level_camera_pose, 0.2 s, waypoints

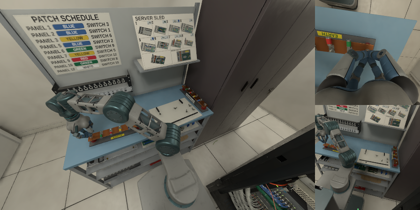R -425 578 336, 0 100 0, -96 0 27, 2, tips 0 -10 159, 11 0 159, 0 11 159, -11 0 159. Base. Camera 675, 0 70 71, 100 0 0
R394645334500600500404500527002t500500500i500500500m500500500r500500500 B500500500

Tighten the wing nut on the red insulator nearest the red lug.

R394644334500600500403500475000t500507497i491500496m500493496r508500496
